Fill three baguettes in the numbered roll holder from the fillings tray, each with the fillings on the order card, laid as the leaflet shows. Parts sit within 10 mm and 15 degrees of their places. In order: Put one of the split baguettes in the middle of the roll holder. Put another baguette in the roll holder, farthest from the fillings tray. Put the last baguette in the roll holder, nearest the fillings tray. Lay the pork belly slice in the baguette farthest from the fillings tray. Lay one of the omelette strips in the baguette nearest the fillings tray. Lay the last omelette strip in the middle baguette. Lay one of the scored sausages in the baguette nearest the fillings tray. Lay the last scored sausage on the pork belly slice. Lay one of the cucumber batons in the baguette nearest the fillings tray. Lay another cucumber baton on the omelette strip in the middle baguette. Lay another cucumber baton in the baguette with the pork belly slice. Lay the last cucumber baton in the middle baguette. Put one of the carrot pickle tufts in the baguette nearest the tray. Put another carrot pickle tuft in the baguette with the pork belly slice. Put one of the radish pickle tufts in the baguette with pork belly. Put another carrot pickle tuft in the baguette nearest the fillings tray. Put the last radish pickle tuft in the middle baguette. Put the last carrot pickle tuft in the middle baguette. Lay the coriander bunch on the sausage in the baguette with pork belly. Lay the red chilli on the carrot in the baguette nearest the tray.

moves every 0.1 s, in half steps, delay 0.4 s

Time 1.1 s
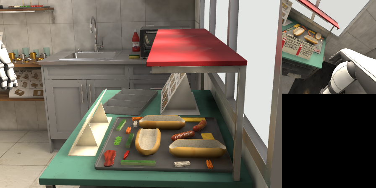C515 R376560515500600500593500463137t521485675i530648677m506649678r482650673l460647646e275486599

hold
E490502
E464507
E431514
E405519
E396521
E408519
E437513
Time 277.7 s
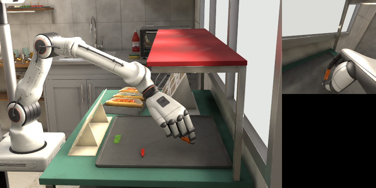C515 R535621541538591516548496412029t521532677i521600678m509564589r486561580l469560572e397538599

R463482600503482503500
R462482598503482503500
R462484598502484502500
R463484600502484502500
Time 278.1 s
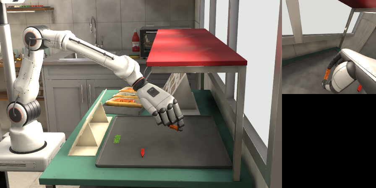C515 R526617563535591520557496418029t521532677i521600678m509564589r486561579l469560572e385533606

R461482603503482503500
R463482600503482503500
R463484600503484503500
R461486601501484504500t502508498
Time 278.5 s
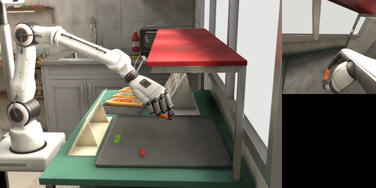C515 R518614586532591524566496425029t521532677i521600678m509564589r486561579l469560572e373530612

R463484600500482502500
R463486600502482502500
R463488602503482503500
R463490602503482503500
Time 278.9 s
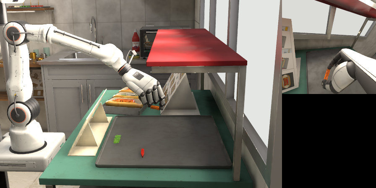C515 R511611605529592528574497433029t521532677i521600678m509564589r486561579l469560572e365529613

R463492602503482503500
R463494602502482502500
R463496600502482502500
R463504600503482503500
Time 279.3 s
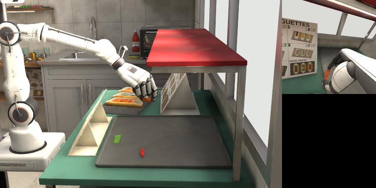C515 R502609628524592530582497442029t523533676i521600678m509564589r486561579l469560572e357529613

R463510602501482504500
R463514602500482502500
R466518598502482502500
R470520587503484503500
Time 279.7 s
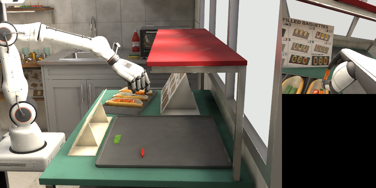C515 R494608650520592533588498453029t523533676i521600678m509564589r486561579l469560572e353530611

R473518574503486503500t500508499
R481512553502490502500
R489508533502492502500
R495504515
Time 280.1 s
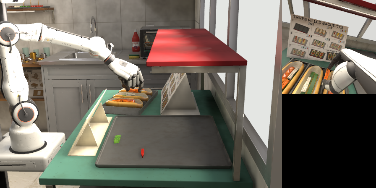C515 R485612675514593535594499466029t523533676i521600678m509564589r486561579l469560572e356529611

R498500502
R500498498500500500500
hold
hold
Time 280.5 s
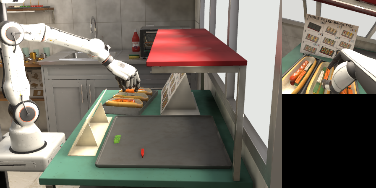C515 R481615685510593536596500472029t523532677i521600678m509564589r486561579l469560572e358529612

hold
hold
hold
hold
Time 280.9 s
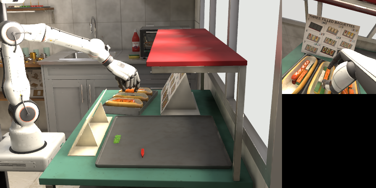C515 R481615685510593536596500472029t523532677i521600678m509564589r486561579l469560572e358529612

hold
R497512495502500500500
R494524493
R495526495
R496522499t499506499i500494499
R498512498500498500500t500502500i500498500
Rt500499500i500501500
hold
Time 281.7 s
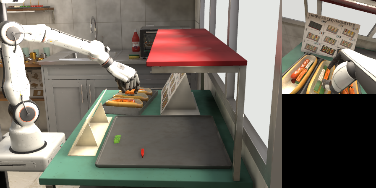C515 R480617685510593536596500472029t523532677i521600678m509564589r486561579l469560572e358529612

Rt500498500i500502500
Rt500498500i500502500
Rt500494500i500506500m500499502r500499502l500499502
Rt500495500i500505500m500499508r500500505
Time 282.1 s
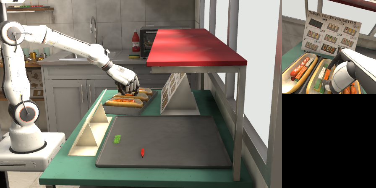C515 R480620685510593537596500473031t522531677i521602678m509564589r486561579l469560572e359529612

Ri500503500m500499508r500498505l501497507
Rm500500509r500495506l502496506
Rt499500500m499499508r500496506l501498507
Rm499499507r500498505l501500505
Rr500500503l500501504
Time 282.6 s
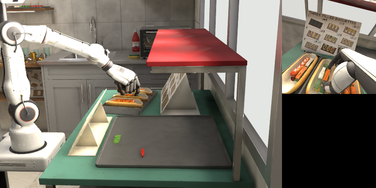C515 R480620685510593537596500473039t522526677i521608678m509563594r486560583l468559574e359529612

R500500498m500500502r500500503
Rl501500502
Rr500501502
Rr500501502
